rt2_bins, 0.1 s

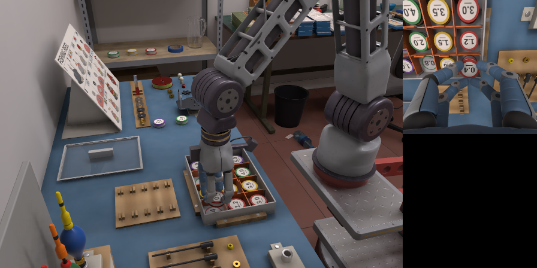R 745 110 71, 0 0 -100, 0 100 0, 22, tips 19 -18 147, 18 20 146, -18 7 145, -18 -9 145. Camera 903 634 583, -20 -82 -54, -97 24 0

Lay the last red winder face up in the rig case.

0 128 127 123 140 123 128 242 128 128 128 128 128 128 128 128 128 128 128 128
